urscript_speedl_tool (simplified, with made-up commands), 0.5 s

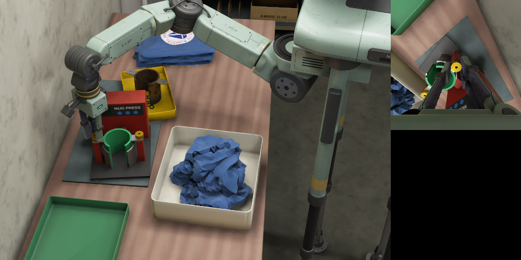R -301 1224 1307, 0 100 0, -72 0 69, 21. Base. Camera 1354, -1 68 73, 100 2 0

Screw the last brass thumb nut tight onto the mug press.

speedl(in_tool([0.001, -0.001, 0.000, 0.00, 0.00, 2.22]), a=5)
rq_move(227)
set_base([0.000, 0.000, 0.000])
